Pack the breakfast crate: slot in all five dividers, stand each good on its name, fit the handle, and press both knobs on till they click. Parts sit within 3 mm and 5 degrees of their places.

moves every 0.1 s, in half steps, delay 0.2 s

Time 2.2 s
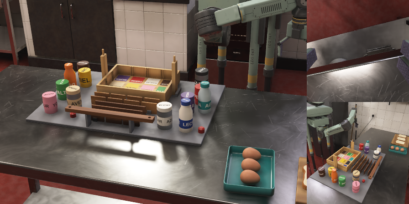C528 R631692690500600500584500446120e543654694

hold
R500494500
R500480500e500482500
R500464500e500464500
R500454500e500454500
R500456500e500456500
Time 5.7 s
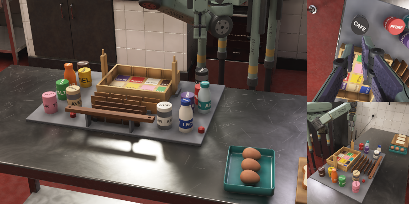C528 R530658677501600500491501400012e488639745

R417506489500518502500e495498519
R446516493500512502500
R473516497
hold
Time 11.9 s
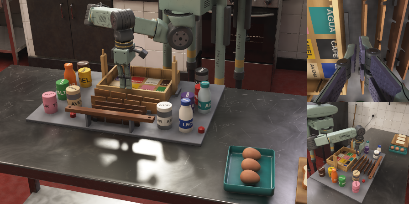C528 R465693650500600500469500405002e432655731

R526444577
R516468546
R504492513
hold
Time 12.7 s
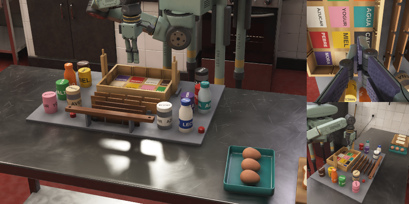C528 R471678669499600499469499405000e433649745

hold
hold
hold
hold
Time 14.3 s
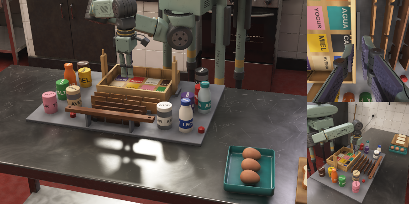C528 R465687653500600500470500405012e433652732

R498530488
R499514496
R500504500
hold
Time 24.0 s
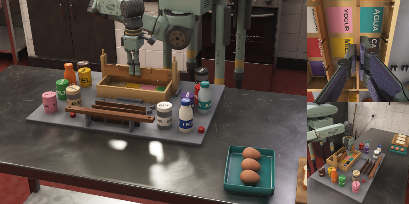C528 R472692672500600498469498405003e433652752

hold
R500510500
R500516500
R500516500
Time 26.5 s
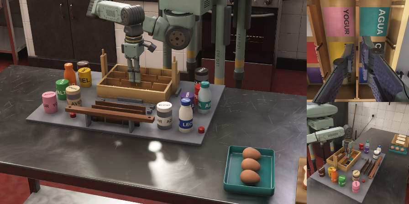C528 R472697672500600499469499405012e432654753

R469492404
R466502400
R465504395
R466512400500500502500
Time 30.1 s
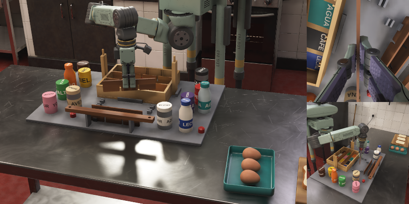C528 R468691643500600500509500400003e434652724

R524498530500462500500e502488520
R524496530502464500500e505476526
R522496531500464500500e502488522
R522496531500464500500
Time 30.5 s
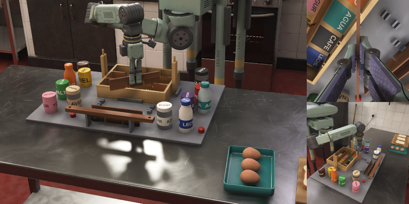C528 R472690650500600499536499407003e433653729

R522498531502462498500
R522498533502462500500e496506513
R522496533500464500500e505482526
R524496534500462500500e503486526
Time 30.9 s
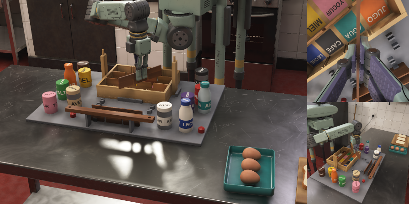C528 R477689657500600499561499421003e432653732

R526498534500462498500e499504514
R527500536500464498500
R527502540502464500500e499502516
R527506540502466500500e504488524
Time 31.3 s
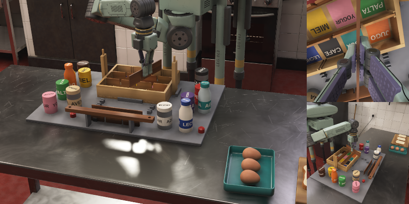C528 R482689665501600499581499441003e432652737

R527512536500470500500e502496520
R521520529500478500500e496510511
R513524518502486500500e493516505
R505516507
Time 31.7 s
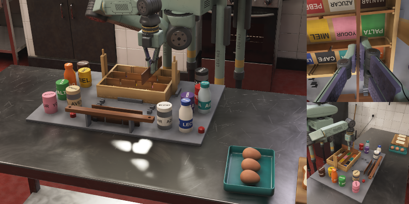C528 R488690673501600499593499463003e432651741

hold
hold
R500508500
R500516500
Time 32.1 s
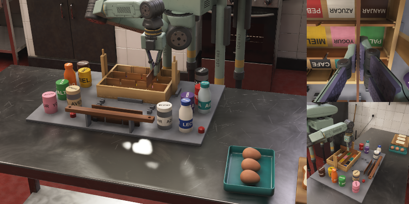C528 R490693675501600500595499469003e432653742

R500516500
R500512500
R500520500
R500530500
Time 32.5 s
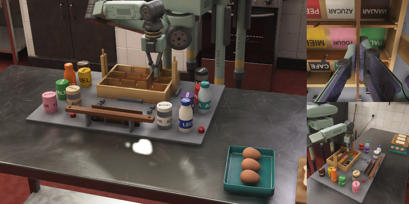C528 R490696675501600500595499469003e431655742

R500538500
R500540500
R500532500
R500522500
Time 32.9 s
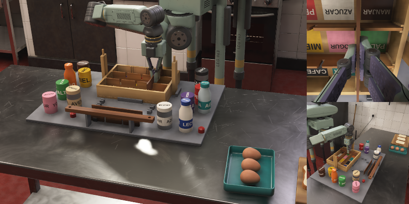C528 R490702675501600500595499469003e430658742

R500510500
hold
hold
R500502500500500500510
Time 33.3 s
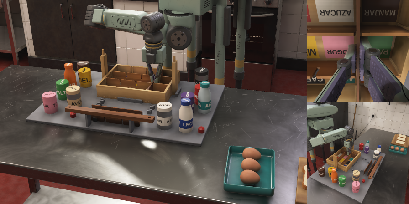C528 R490707675501600500595499469003e430660742

R500502500500500500506
hold
hold
R500488500
R500466500
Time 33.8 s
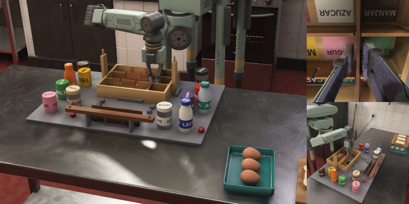C528 R490707675501600500595499469012e430660742

R500448498
R495438493500504500500e510466498
R486446480500512500500e510464498
R475464464500524500500
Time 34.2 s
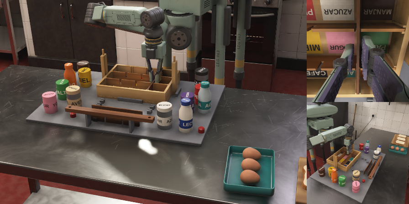C528 R490701675501600500595499469012e431657741

R469480453500532500500
R469490451500536500500
R470494455500538500500
R470498457500538500500
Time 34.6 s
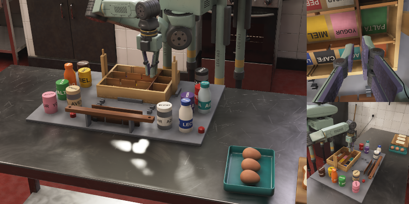C528 R485692668501600500589499454012e433651740

R473500460498538500500
R475500462498538500500
R477500463500536502500
R475500464500536502500
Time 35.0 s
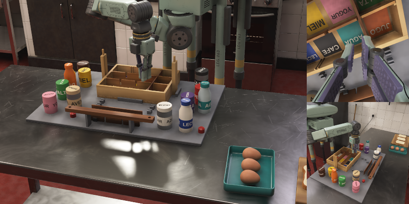C528 R479691659501600500572499431012e434647736

R475500462500536500500e504494479
R475500464498538500500e497512474
R477500463498538500500e499512474
R475500464500536500500
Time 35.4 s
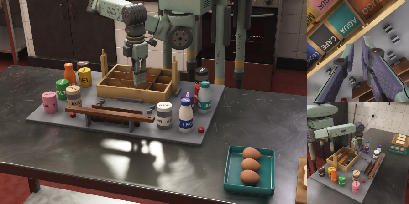C528 R474691651501600500551500414012e436644731

R475500464500536500500
R475500464500538502500
R475500464500536502500
R475500460498536500500e501510469
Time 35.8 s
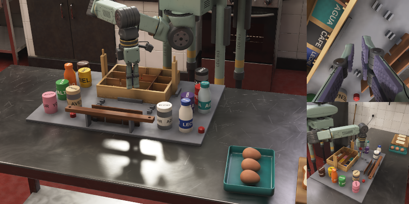C528 R469691642501600500524500403012e437645726

R474500458498536500500e498522464
R470504455500538500500e503514463
R469510453500536502500e508506466
R469514453498534502500e510504466
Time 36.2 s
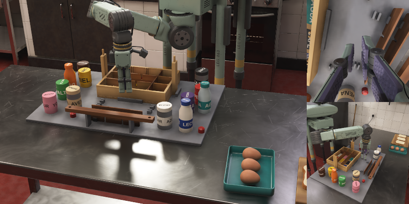C528 R463691634501600500497500400012e437646719

R475520462498526500500
R483526475498516500500
R492522487
R497512496500502502500
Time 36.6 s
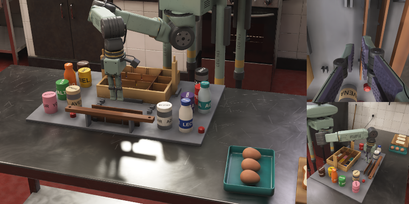C528 R457694624501600500472500404012e439648712

hold
hold
hold
R500526500
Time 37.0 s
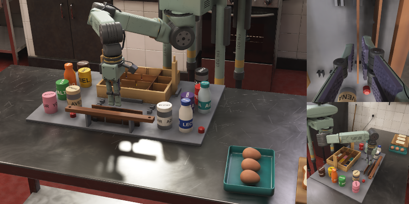C528 R456697623500600500469500405012e439649710

R500550500
R500556498
R500544500500500498488
R500526500
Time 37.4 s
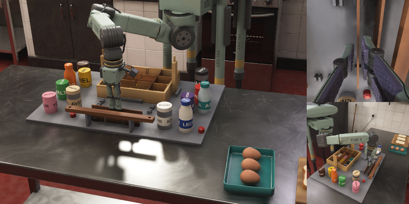C528 R456703623500600500469500405012e438651711

R498512500
hold
hold
hold
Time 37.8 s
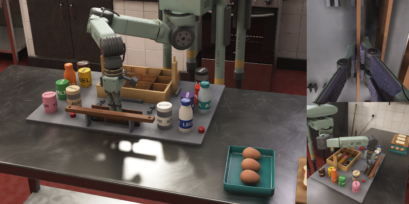C528 R456709622500600500469500405003e437654711

hold
R500480500
R500456502
R503436506500498500500
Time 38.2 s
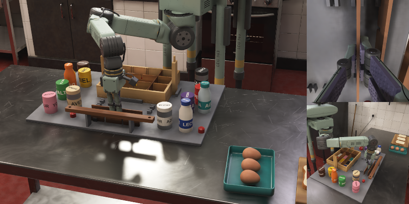C528 R456709622500600500469500405003e437654711

R504430511500494502500
R509446529500484500500
R514464546500472500500
R518480554500466500500
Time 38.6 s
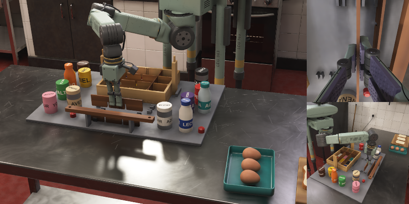C528 R456697624500600500471500404003e439649712

R517488550502464500500
R516494546502464500500
R514496546502462500500
R514496546502462498500
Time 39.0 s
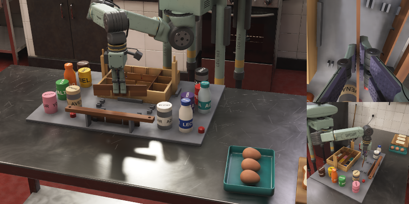C528 R459691634500600499494499400003e437647720

R516496544502462498500
R515498540500462500500
R513498540500464500500
R513496540502464500500
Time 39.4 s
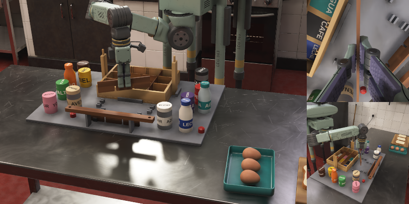C528 R463690644501600500523500403003e434649728

R513496540502462500500
R513498540500462500500
R513498540500462498500e495508529
R511496541502464498500e503486538
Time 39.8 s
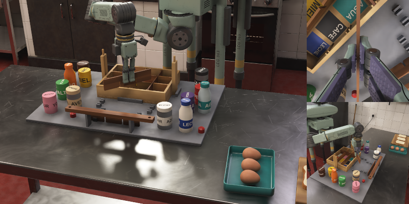C528 R466690653500600500549500413003e432652734

R513496540502464500500e505484538
R516498544500462500500e502500532
R514498546500462500500e503498538
R514498546500464500500e508488543
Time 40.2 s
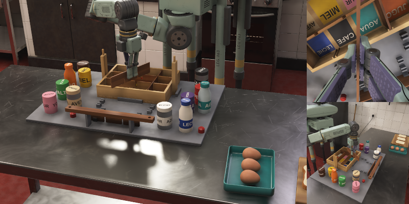C528 R468689662501600500571499430003e432652742

R517500548502464500500e503500540
R517506550502466500500e501510540
R515514550502468498500e507500550
R513520538500478498500e507500541
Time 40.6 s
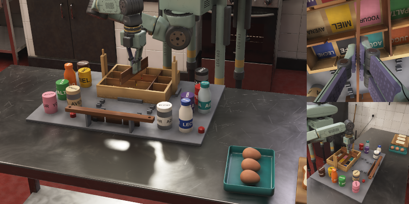C528 R472689672500600500588499453003e433651751

R508522523500488500500
R504516509
hold
hold
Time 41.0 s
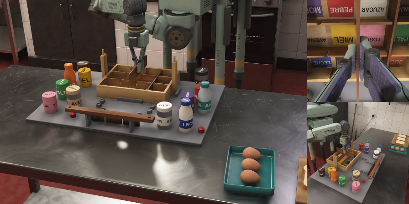C528 R474693681501600500595499469003e434653759

R500500500
R500502500
R500508500
R500514500
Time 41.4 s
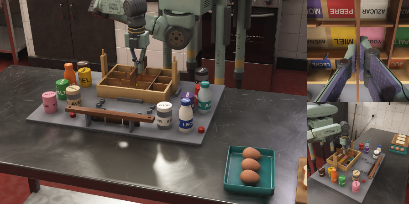C528 R474693681501600500595499469003e434653759

R500516500
R500516500
R500520500
R500530500
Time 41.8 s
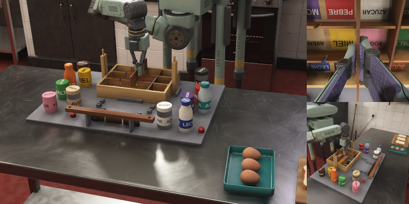C528 R475696681501600500595499469003e433654759

R500538500
R500540500
R500532500
R500522500
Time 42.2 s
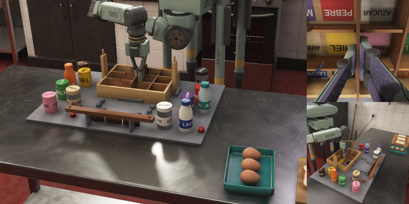C528 R474703681501600500595499469003e432658759

R500510500
hold
hold
R500502500500500500510
R500502500500500500506
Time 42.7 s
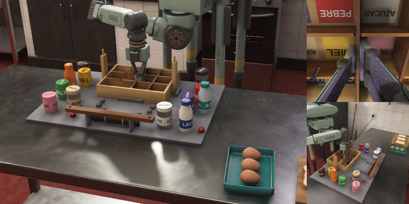C528 R475707681501600500595499469003e432660759

hold
hold
R500488500
R500468500e505480505
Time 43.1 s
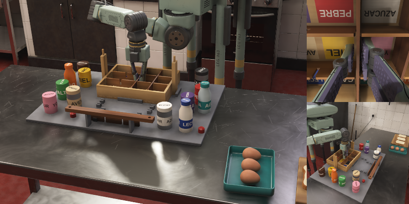C528 R474707681501600500595499469012e432660759

R497450494500502500500
R496444487500506500500
R491450471500514500500
R483466452500526500500
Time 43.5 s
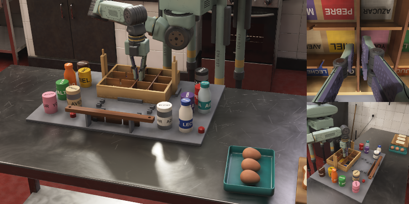C528 R474699680501600500595499468012e433657759

R481482440502532500500
R481490440500536500500
R482496444500538500500e510468464
R483498448498538500500
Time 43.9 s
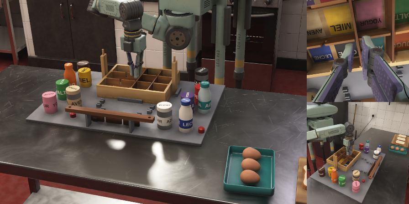C528 R471693669501600501587499450012e434650751

R483498450498536502500e503486463
R483498452498536500500e495508458
R484500454500536500500e495510458
R484500454500538500500
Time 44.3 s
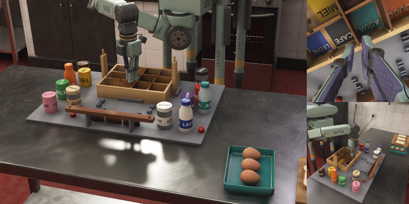C528 R467692658501600500570500428012e435644743

R486500454500538502500
R486498456498536502500e506494464
R486498456498536500500e499512462
R486500456498536500500e499516460
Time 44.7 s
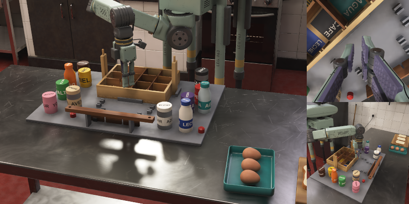C528 R464692648501600501547500412012e436644734

R484500454500536500500
R484498454500538500500
R486498454500538502500
R485500450498536502500
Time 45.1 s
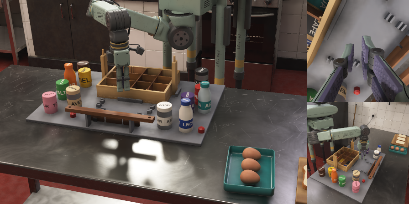C528 R461692638501600500521500402012e436646725

R483500448498536500500
R480502447500536500500
R482506444500534502500
R481514440498534502500
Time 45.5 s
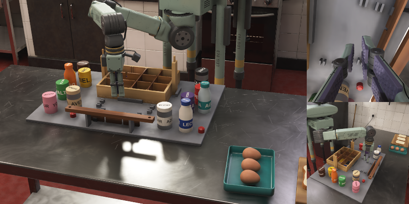C528 R457692627501600500492500400012e439644716

R483520450498526500500
R488526470498516500500
R495522485
R499510494
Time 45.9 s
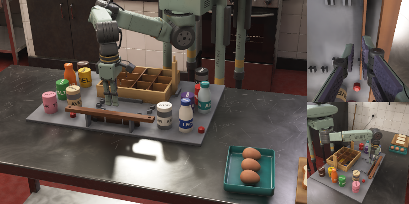C528 R454695616501600501471501404012e443645706

hold
hold
R500518500
R500536500
